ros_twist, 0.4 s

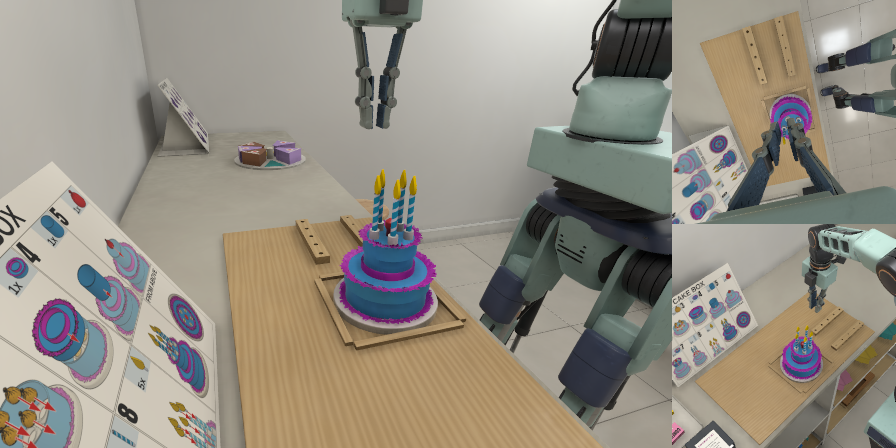R 468 -40 301, 0 0 -100, -100 1 0, 14. Base. Camera 708 508 383, -29 -87 -40, -95 31 2

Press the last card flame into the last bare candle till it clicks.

twist: {linear: {x: 0.005, y: -0.130, z: 0.023}, angular: {x: 0.00, y: 0.00, z: 0.00}}
gripper: {position: 0.014}
cmd_vel: {linear: {x: 0.000, y: 0.000}, angular: {z: 0.000}}
